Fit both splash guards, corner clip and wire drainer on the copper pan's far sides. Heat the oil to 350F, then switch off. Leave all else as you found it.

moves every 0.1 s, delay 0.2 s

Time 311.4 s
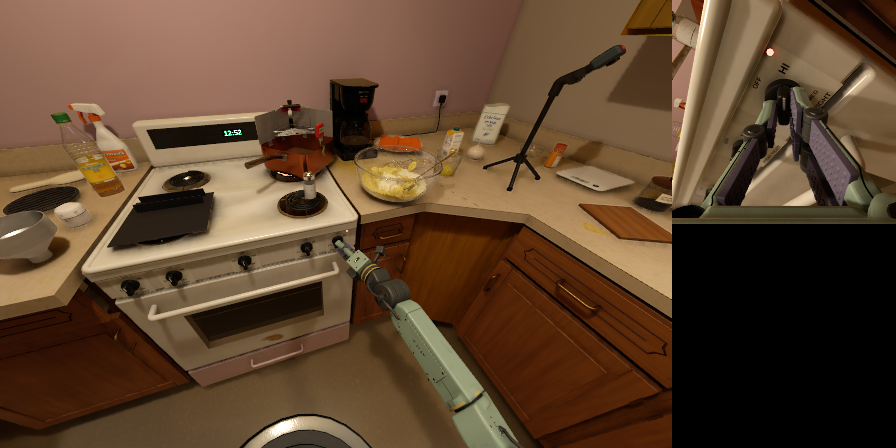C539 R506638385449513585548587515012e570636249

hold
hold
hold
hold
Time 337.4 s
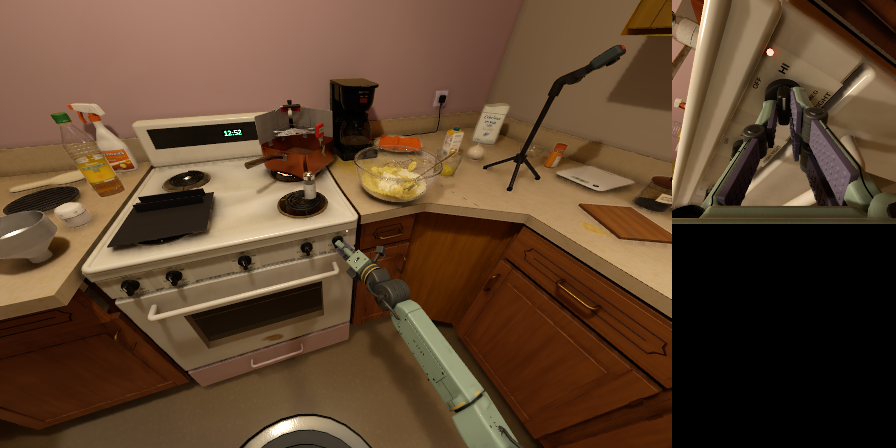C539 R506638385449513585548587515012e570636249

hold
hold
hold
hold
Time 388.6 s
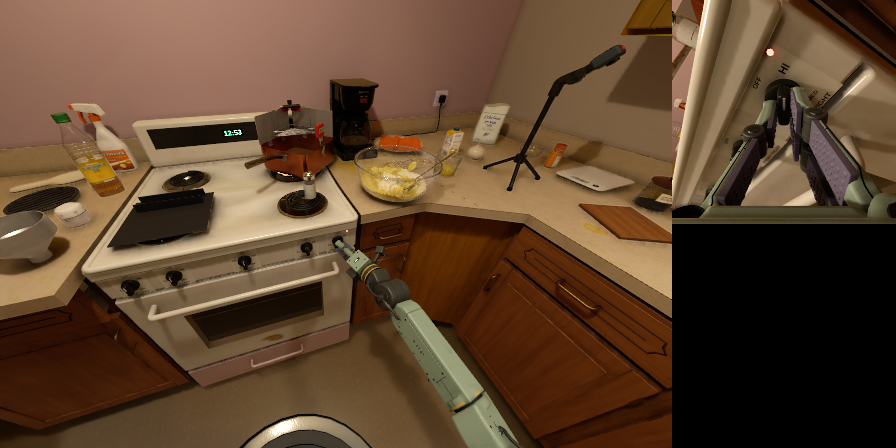C539 R506638385449513585548587515012e570636249

hold
hold
hold
hold
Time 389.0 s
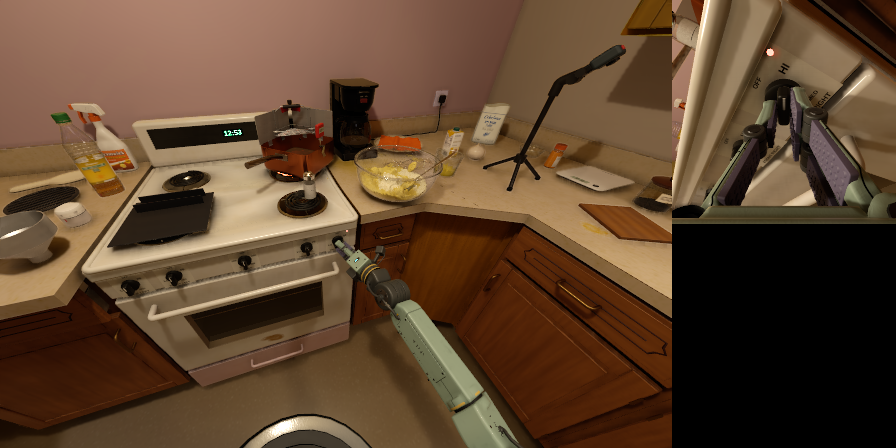C539 R506638385449513585548587515012e570636249

hold
hold
hold
hold
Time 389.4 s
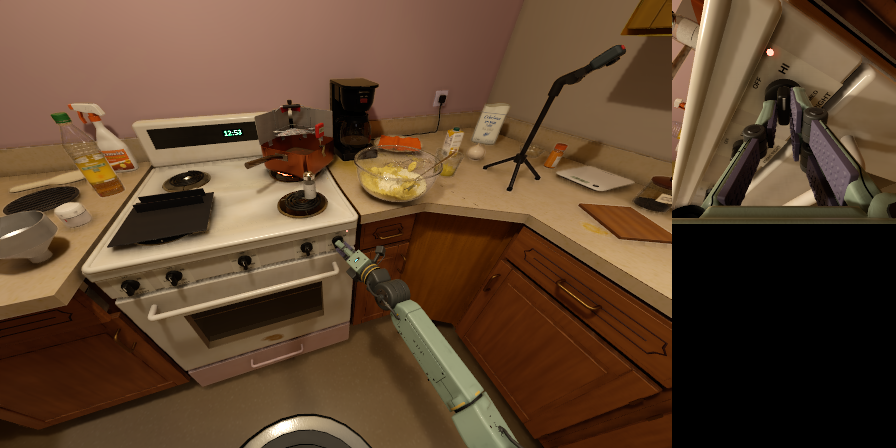C539 R506638385449513585548587515012e570636249

hold
hold
hold
hold
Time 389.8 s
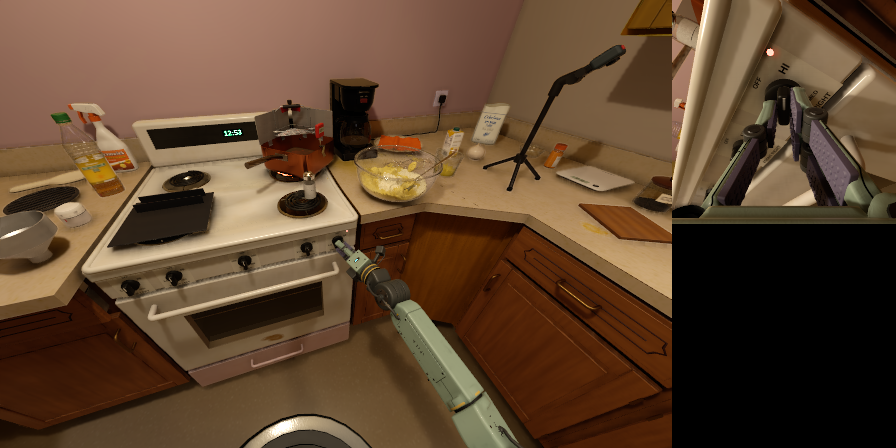C539 R506638385449513585548587515012e570636249

hold
hold
hold
hold
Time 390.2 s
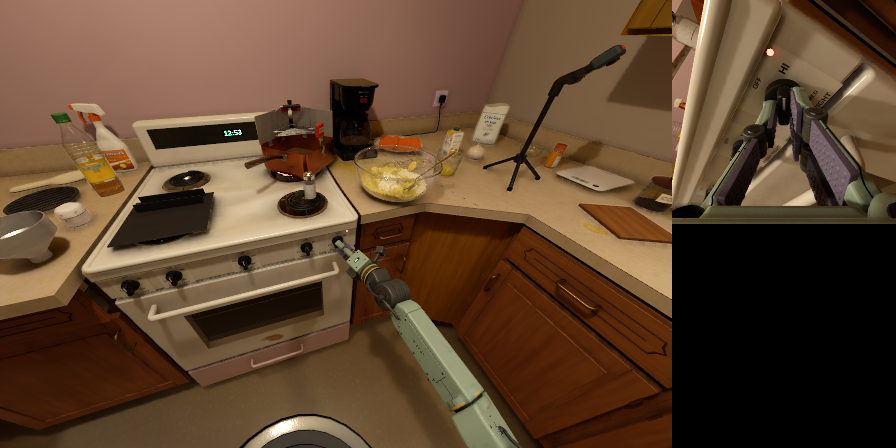C539 R506638385449513585548587515012e570636249

hold
hold
hold
hold
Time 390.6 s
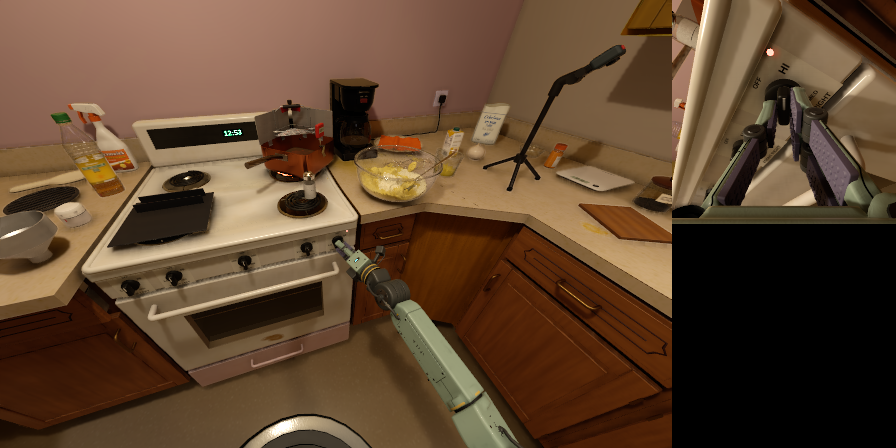C539 R506638385449513585548587515012e570636249

hold
hold
hold
hold
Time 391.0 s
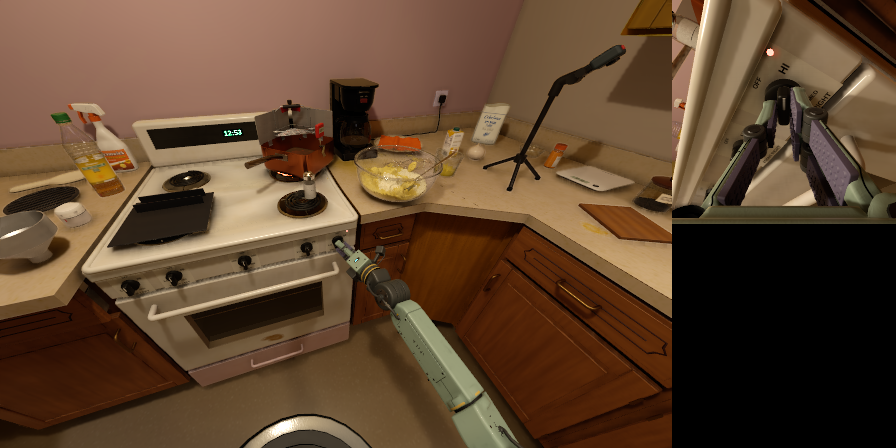C539 R506638385449513585548587515012e570636249

hold
hold
hold
hold
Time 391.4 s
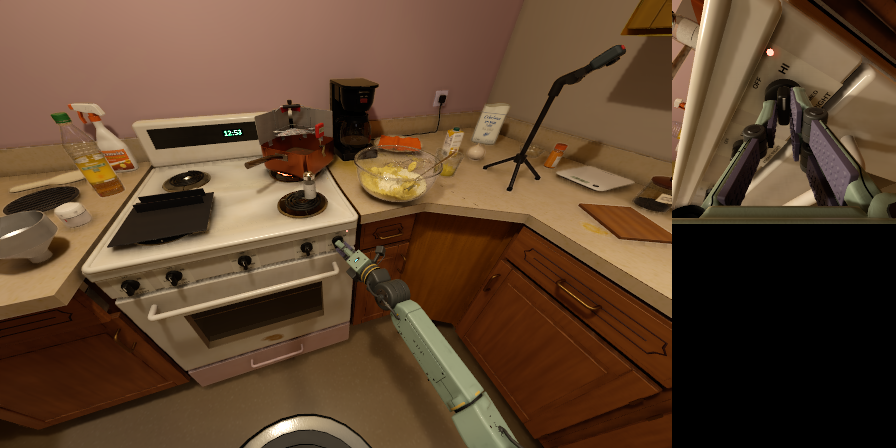C539 R506638385449513585548587515012e570636249

hold
hold
hold
hold
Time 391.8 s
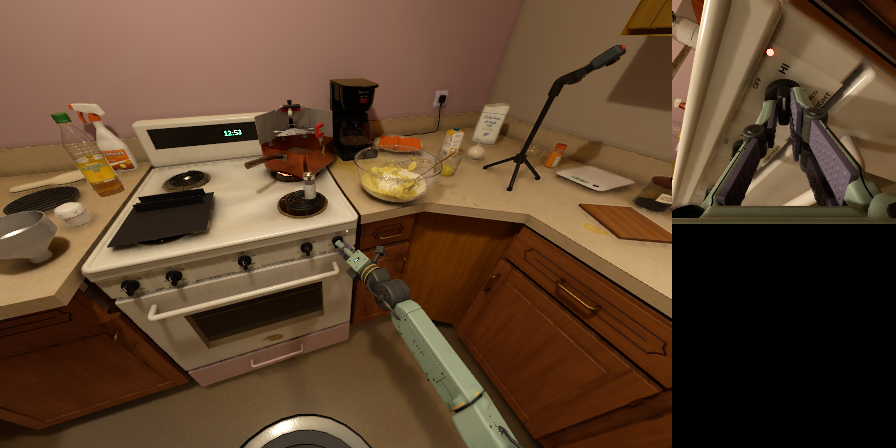C539 R506638385449513585548587515012e570636249

hold
hold
hold
hold
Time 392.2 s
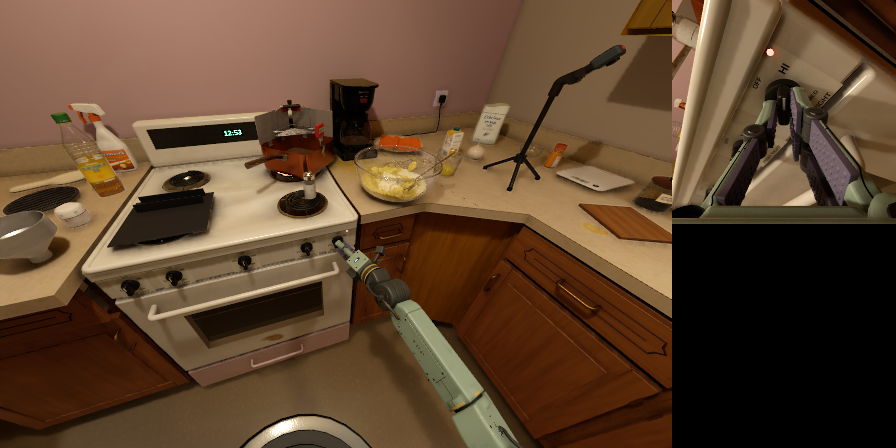C539 R506638385449513585548587515012e570636249

hold
hold
hold
hold
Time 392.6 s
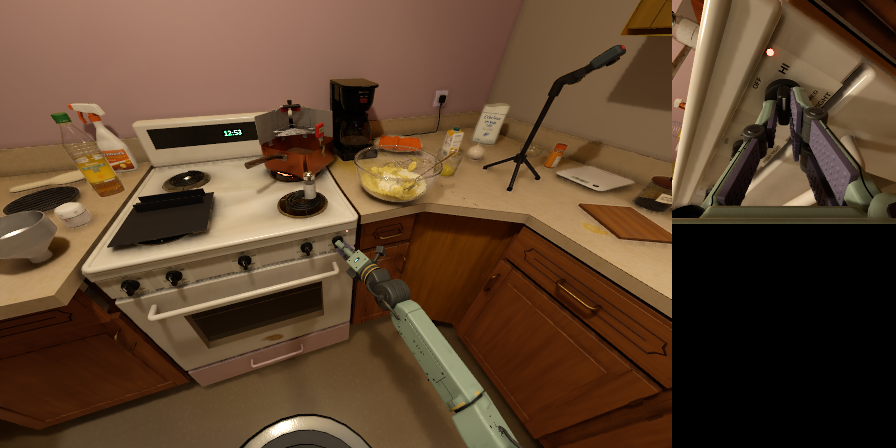C539 R506638385449513585548587515012e570636249

hold
hold
hold
hold
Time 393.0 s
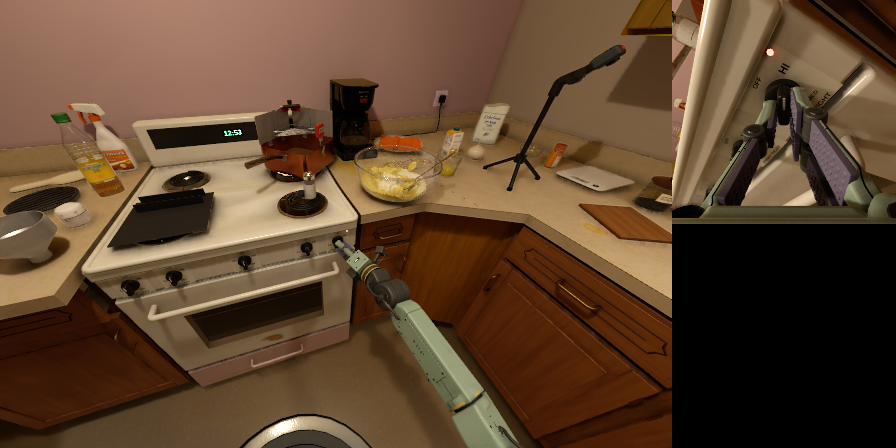C539 R506638385449513585548587515012e570636249

hold
hold
hold
hold
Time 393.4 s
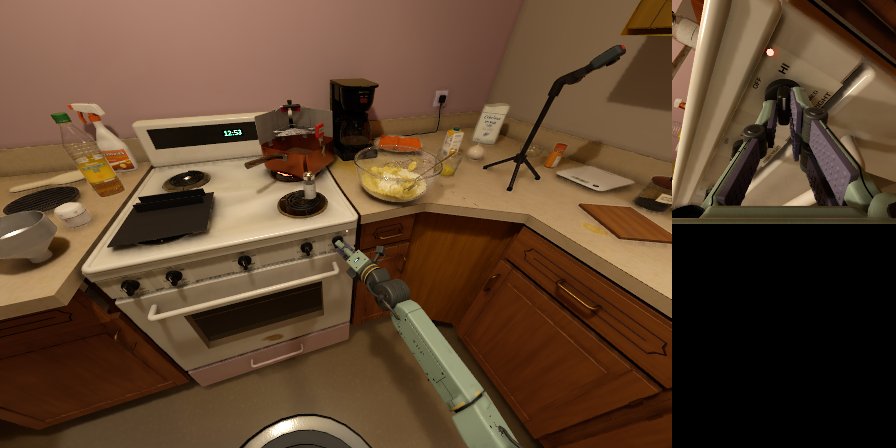C539 R506638385449513585548587515012e570636249

hold
hold
hold
hold
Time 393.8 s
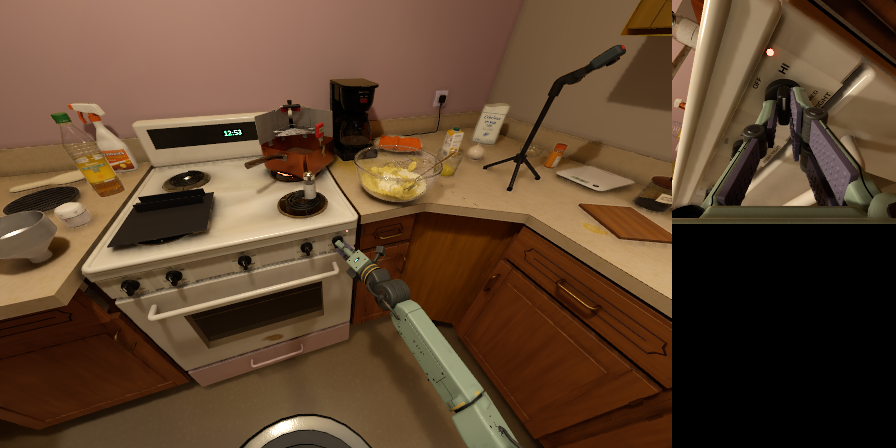C539 R506638385449513585548587515012e570636249

hold
hold
hold
hold
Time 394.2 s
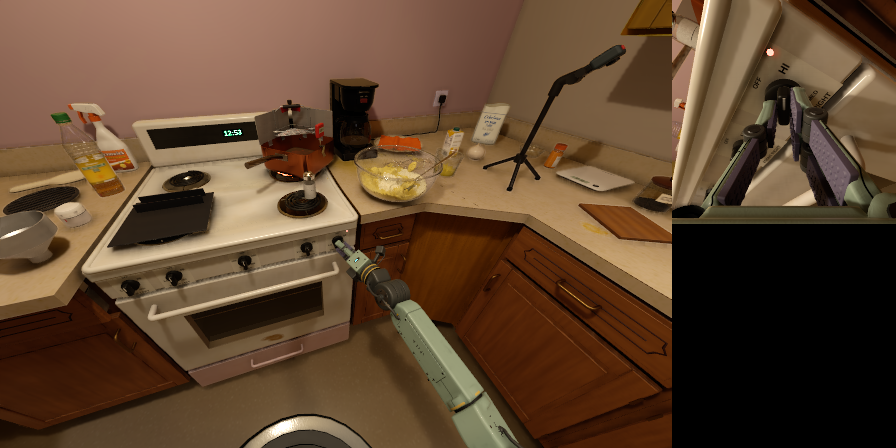C539 R506638385449513585548587515012e570636249

hold
hold
hold
hold
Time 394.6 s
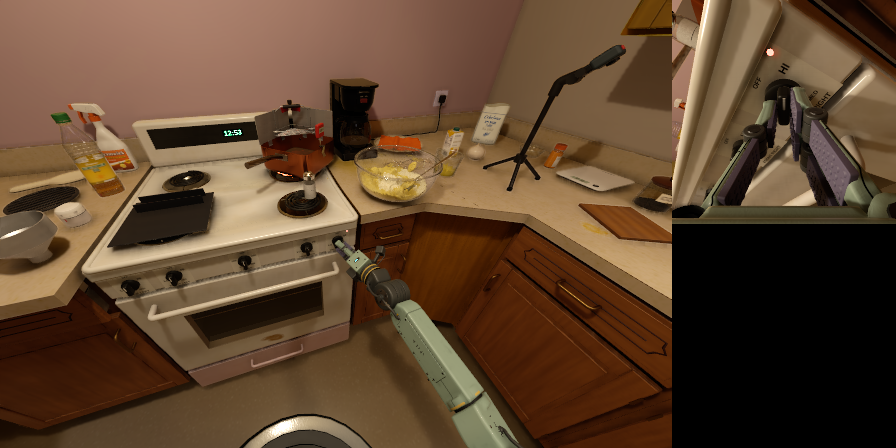C539 R506638385449513585548587515012e570636249

hold
hold
hold
hold
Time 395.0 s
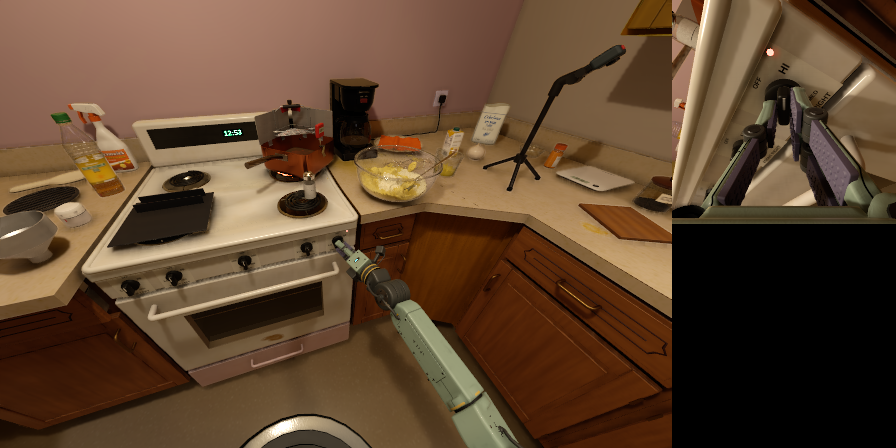C539 R506638385449513585548587515012e570636249

hold
hold
hold
hold
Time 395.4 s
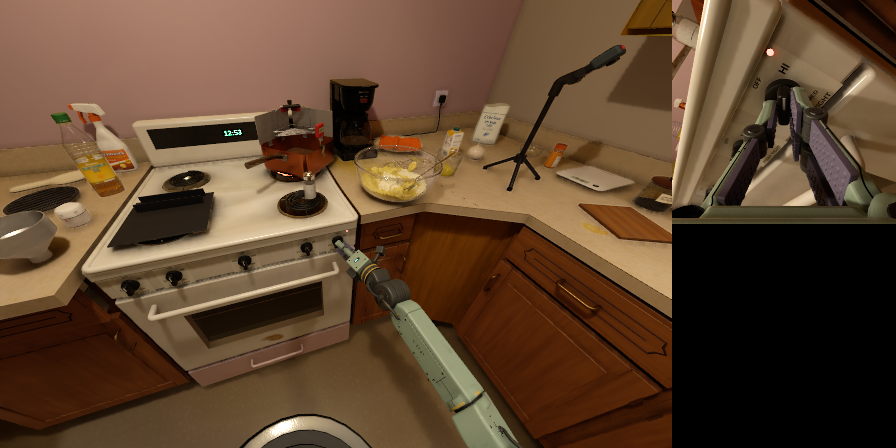C539 R506638385449513585548587515012e570636249

hold
hold
hold
hold
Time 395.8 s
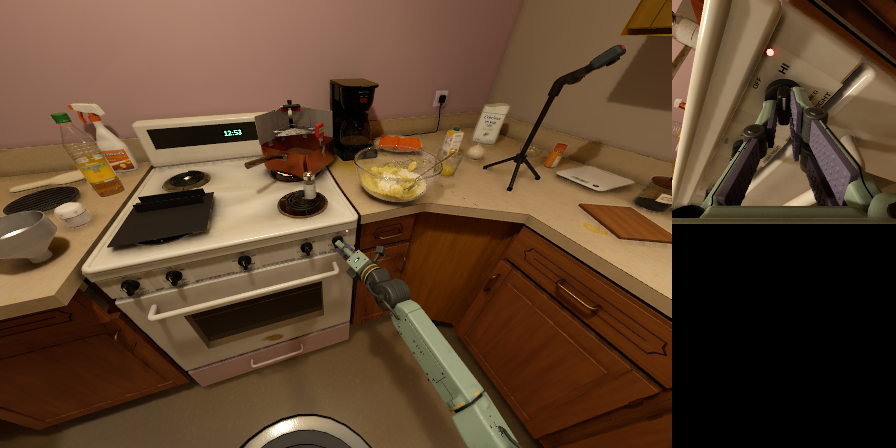C539 R506638385449513585548587515012e570636249

hold
hold
hold
hold
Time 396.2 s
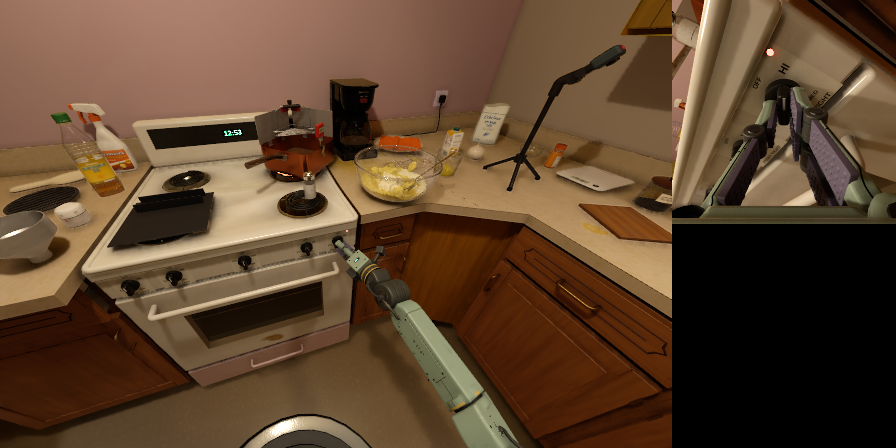C539 R506638385449513585548587515012e570636249

hold
hold
hold
hold
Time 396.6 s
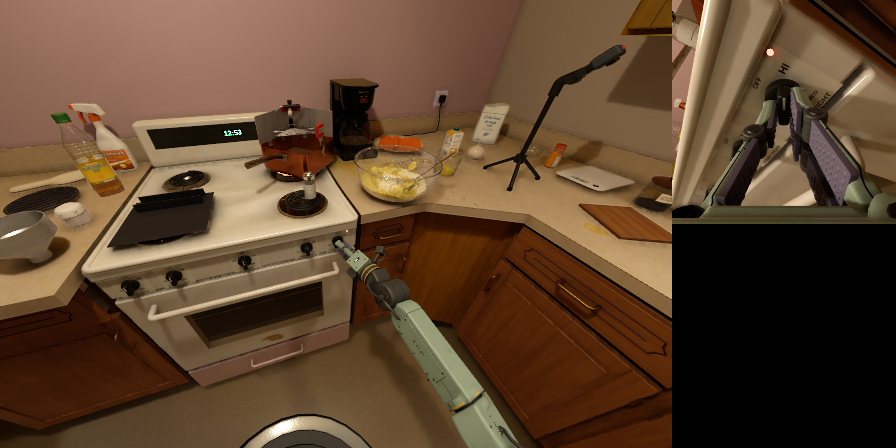C539 R506638385449513585548587515012e570636249

hold
hold
hold
hold
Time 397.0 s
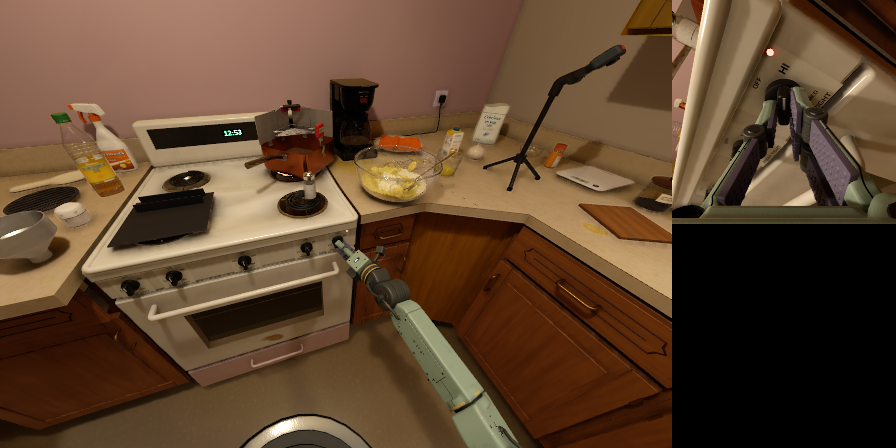C539 R506638385449513585548587515012e570636249

hold
hold
hold
hold
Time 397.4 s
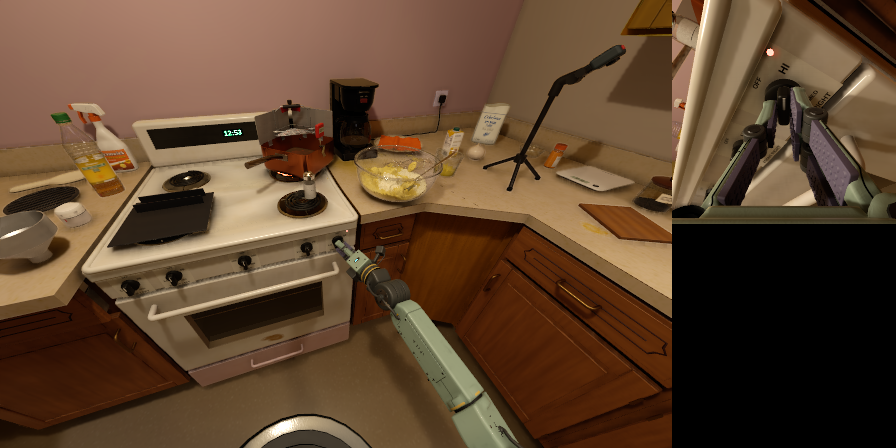C539 R506638385449513585548587515012e570636249

hold
hold
hold
hold
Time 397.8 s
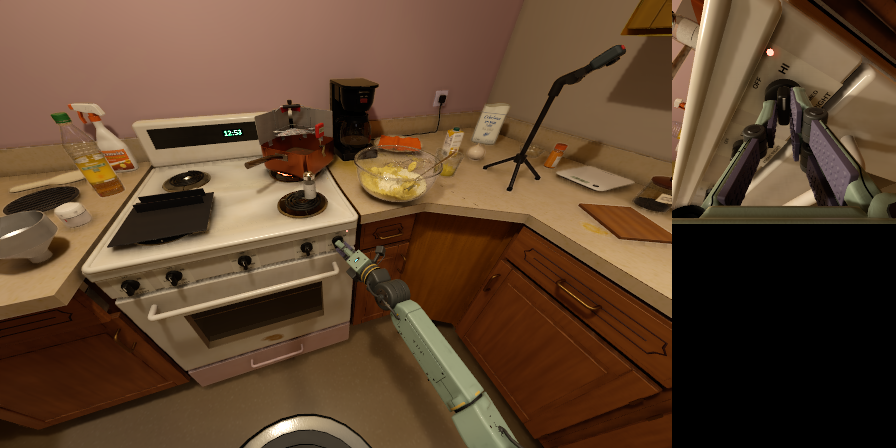C539 R506638385449513585548587515012e570636249

hold
hold
hold
hold
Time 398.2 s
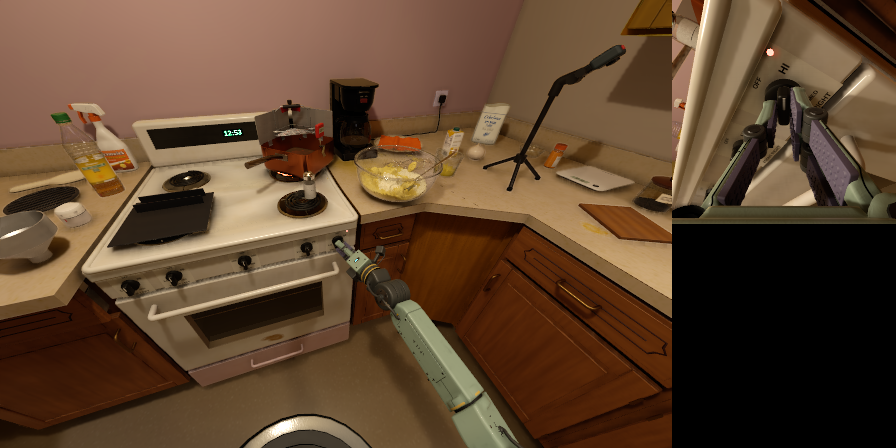C539 R506638385449513585548587515012e570636249

hold
hold
hold
hold
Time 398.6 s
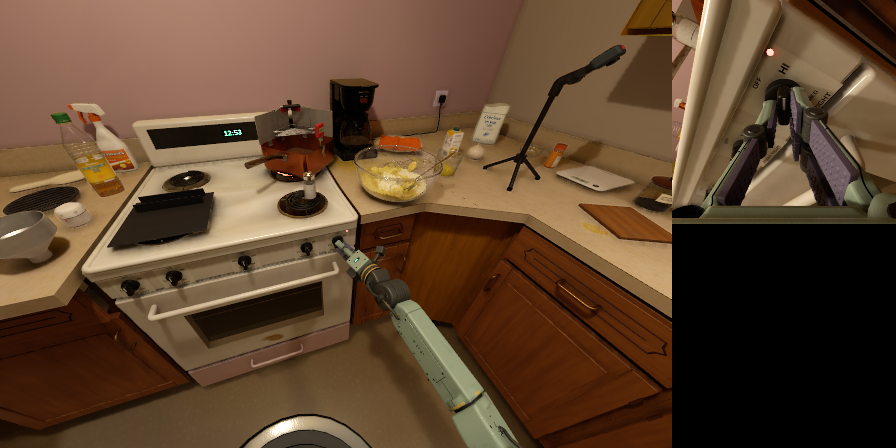C539 R506638385449513585548587515012e570636249

hold
hold
hold
hold
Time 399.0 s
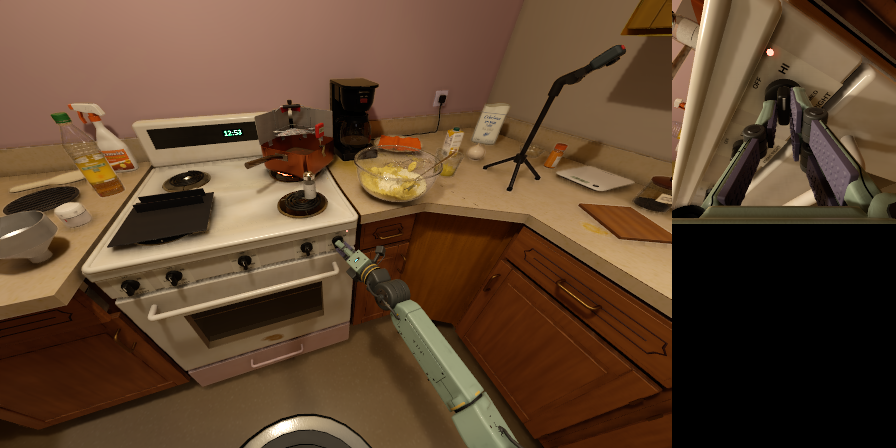C539 R506638385449513585548587515012e570636249

hold
hold
hold
hold
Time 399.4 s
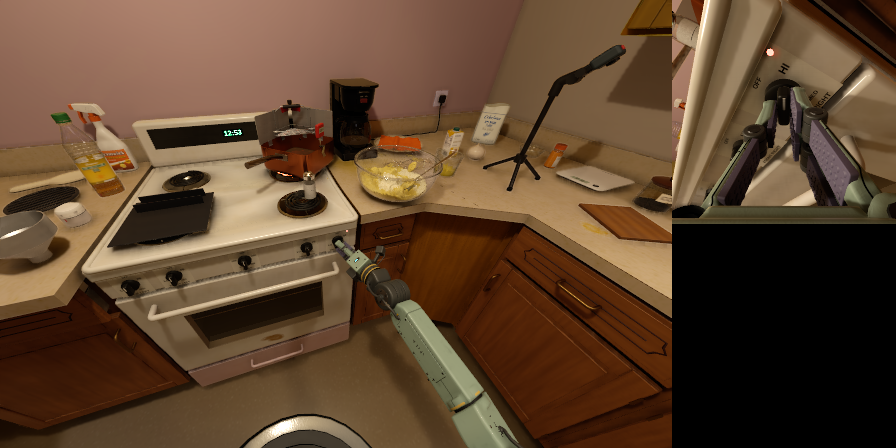C539 R506638385449513585548587515012e570636249

hold
hold
hold
hold
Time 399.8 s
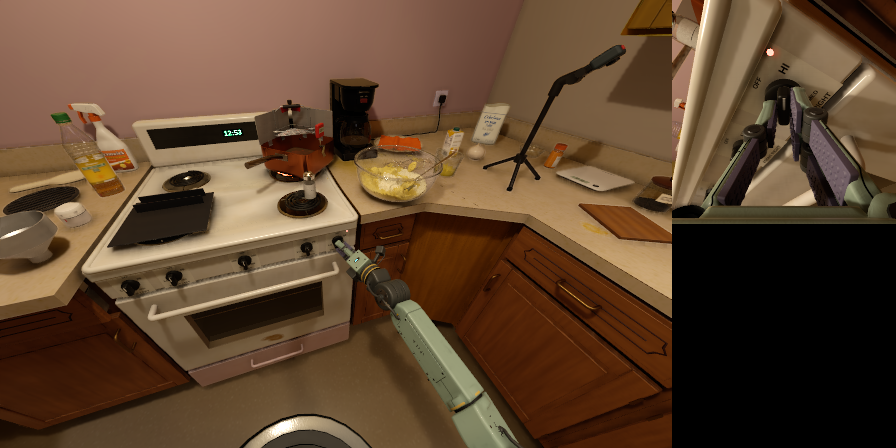C539 R506638385449513585548587515012e570636249

hold
hold
hold
hold
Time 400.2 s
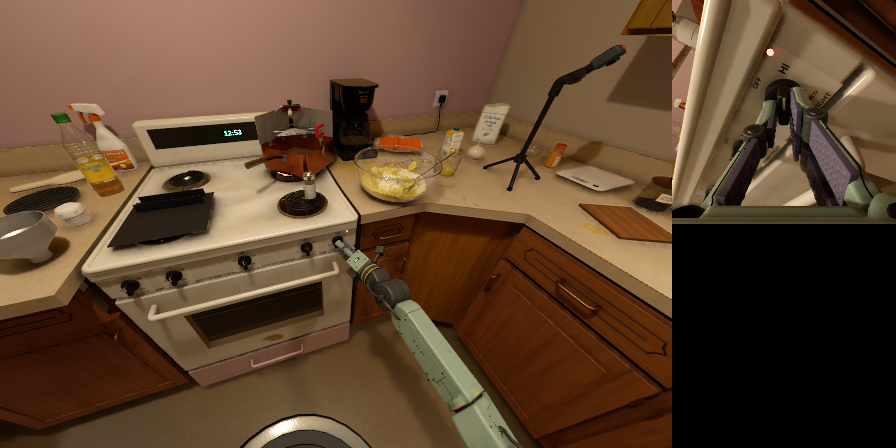C539 R506638385449513585548587515012e570636249

hold
hold
hold
hold
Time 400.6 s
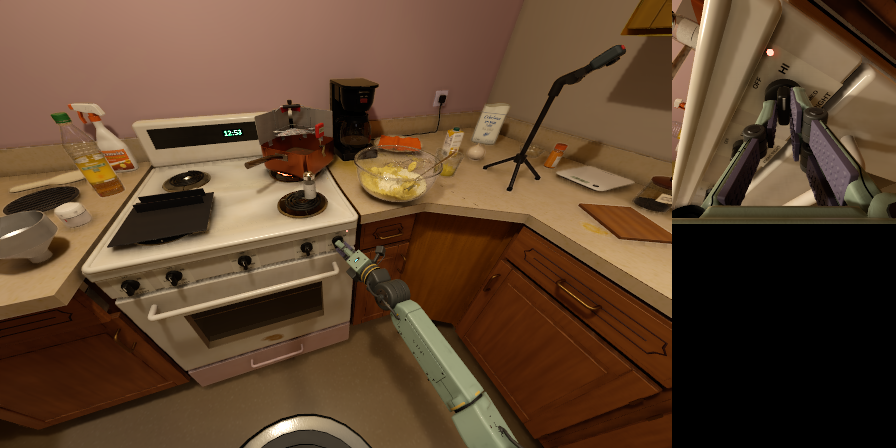C539 R506638385449513585548587515012e570636249

hold
hold
hold
hold
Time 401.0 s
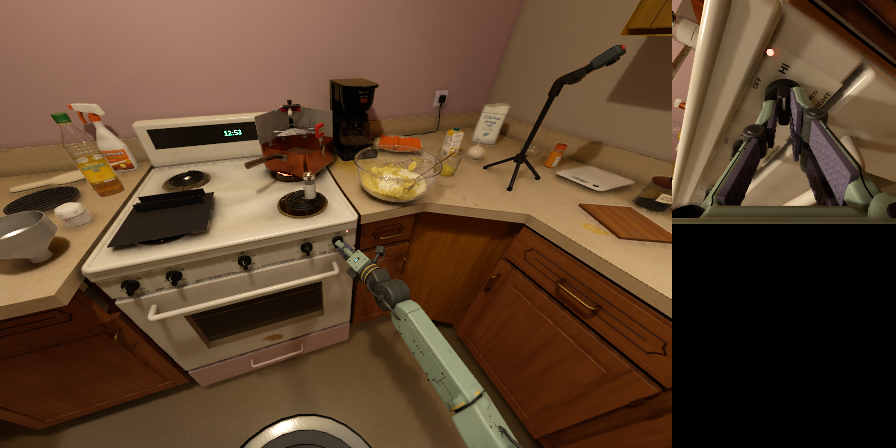C539 R506638385449513585548587515012e570636249

hold
hold
hold
hold
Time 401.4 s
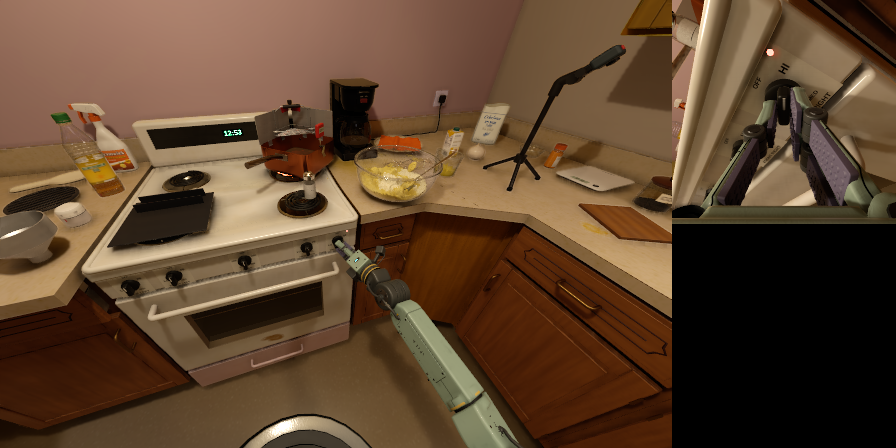C539 R506638385449513585548587515012e570636249

hold
hold
hold
hold
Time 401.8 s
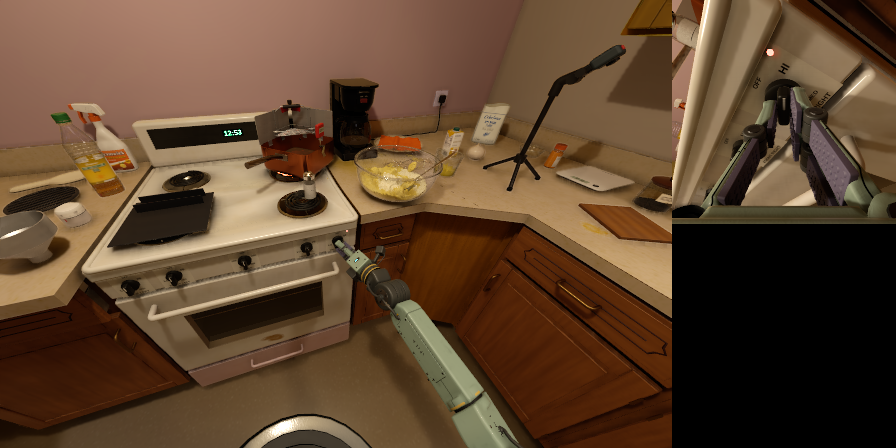C539 R506638385449513585548587515012e570636249

hold
hold
hold
hold
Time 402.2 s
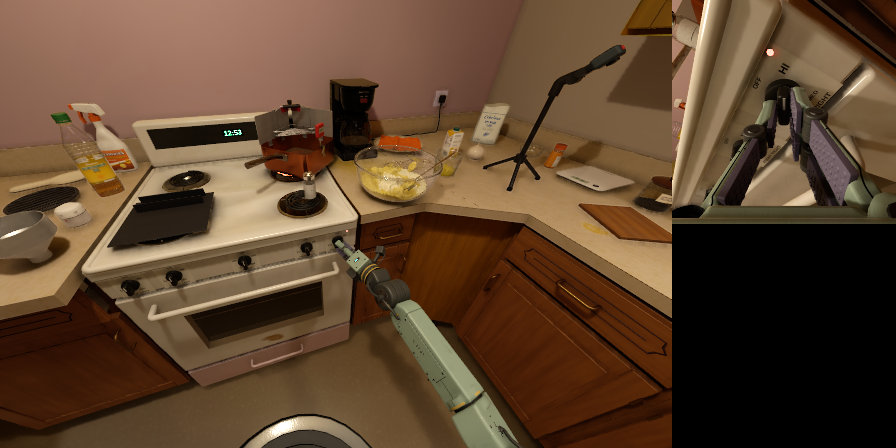C539 R506638385449513585548587515012e570636249

hold
hold
hold
hold
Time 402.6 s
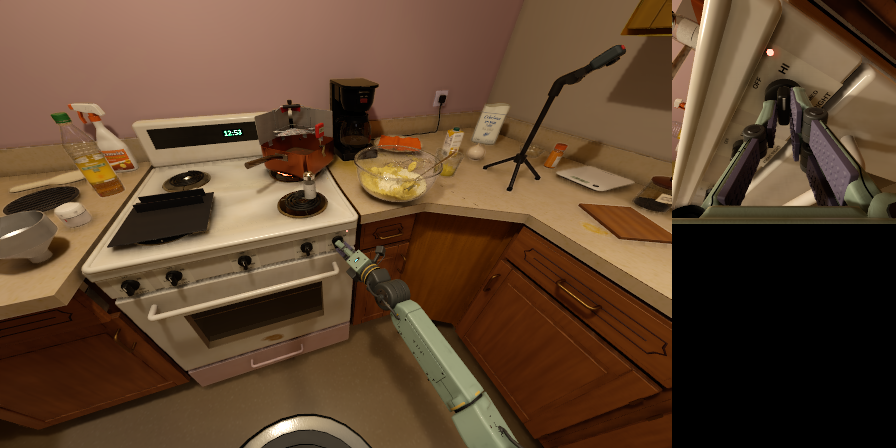C539 R506638385449513585548587515012e570636249

hold
hold
hold
hold
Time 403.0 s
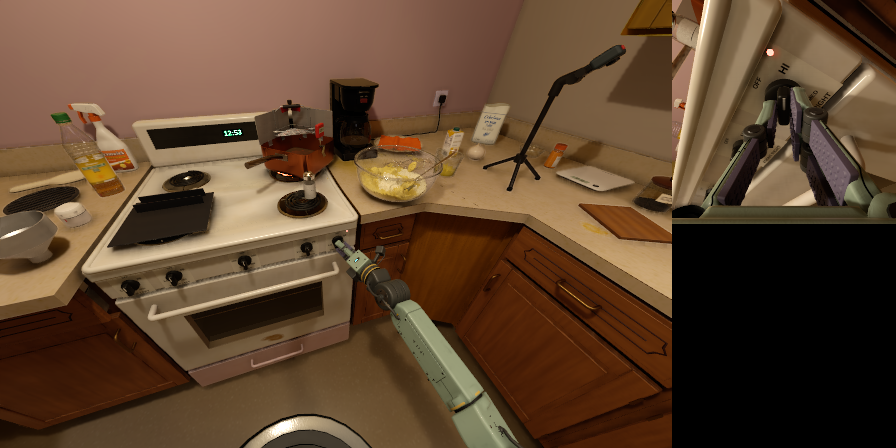C539 R506638385449513585548587515012e570636249

hold
hold
hold
hold
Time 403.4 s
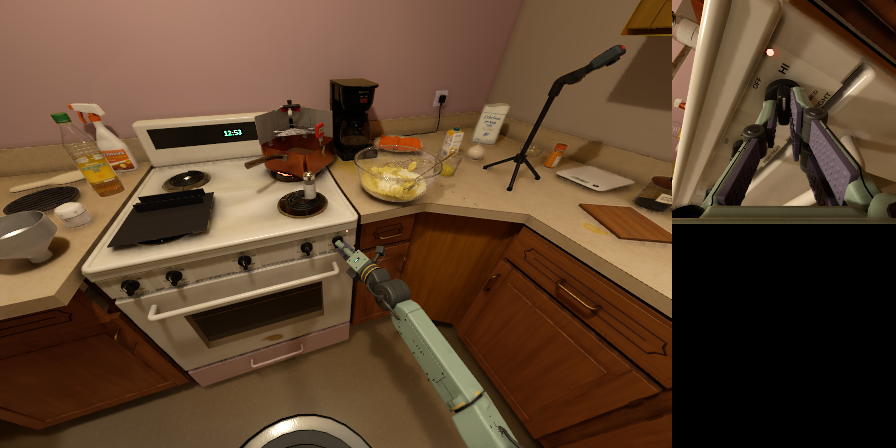C539 R506638385449513585548587515012e570636249

hold
hold
hold
hold
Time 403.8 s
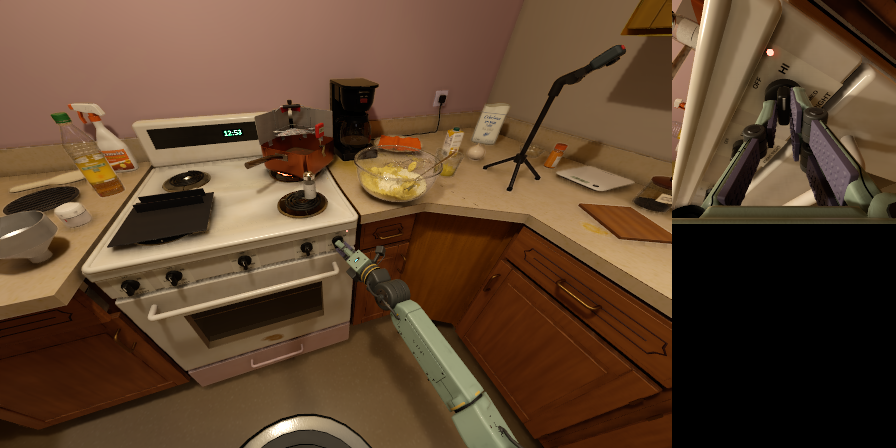C539 R506638385449513585548587515012e570636249

hold
hold
hold
hold
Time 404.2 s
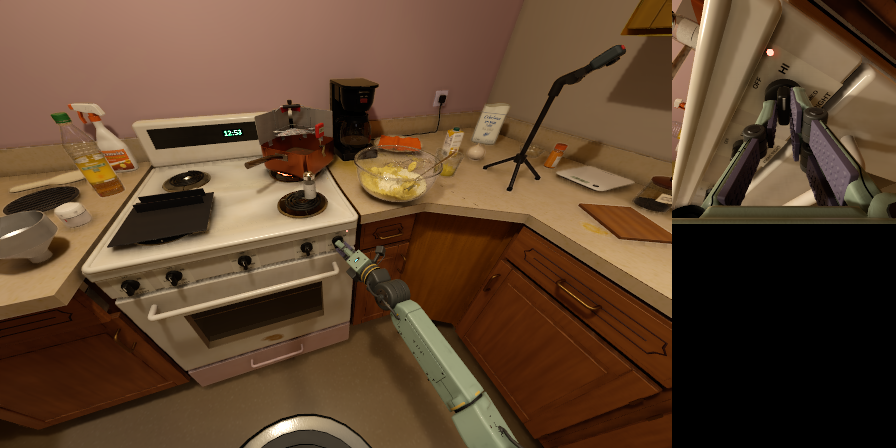C539 R506638385449513585548587515012e570636249

hold
hold
hold
hold
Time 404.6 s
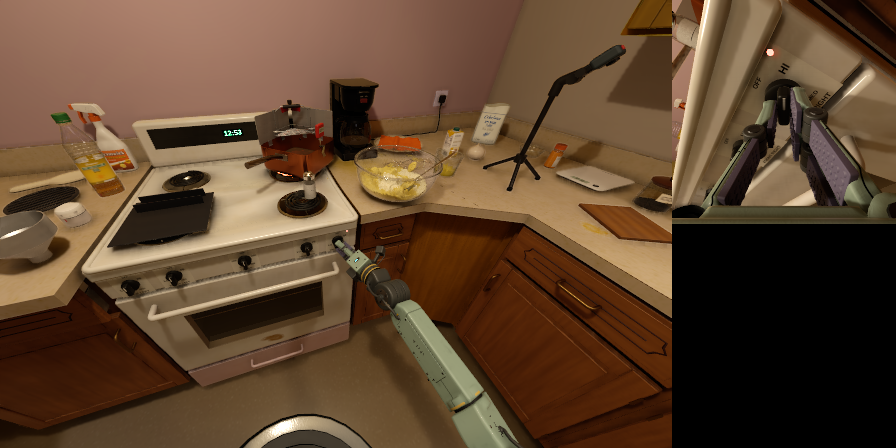C539 R506638385449513585548587515012e570636249

hold
hold
hold
hold
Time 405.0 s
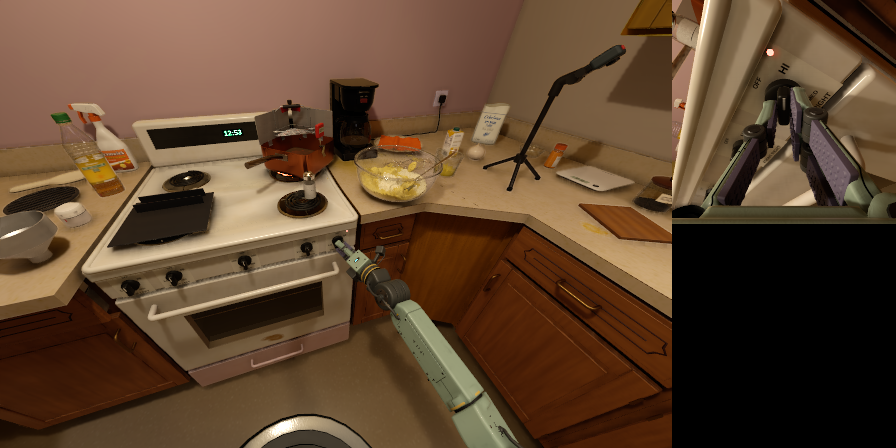C539 R506638385449513585548587515012e570636249

hold
hold
hold
hold
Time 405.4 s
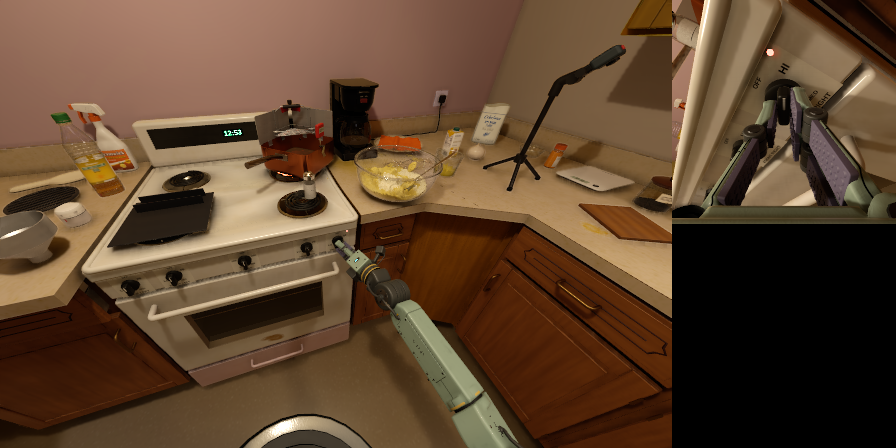C539 R506638385449513585548587515012e570636249

hold
hold
hold
hold
